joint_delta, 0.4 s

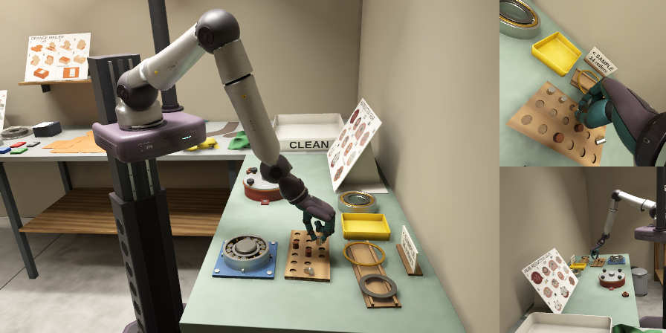R joints -16 65 7 96 -34 -17 8, 532 257 904, 0 0 -100, 70 71 0, 3, tips 15 33 124, 16 59 125, 6 44 72, -10 40 64, -21 39 57. Torso joints 878. Base. Camera 1113 -409 1461, -74 56 -37, 62 78 -6

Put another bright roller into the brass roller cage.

R760459626606137516532497t501512496i502490496m500500495r500500495l501501497 B500500500
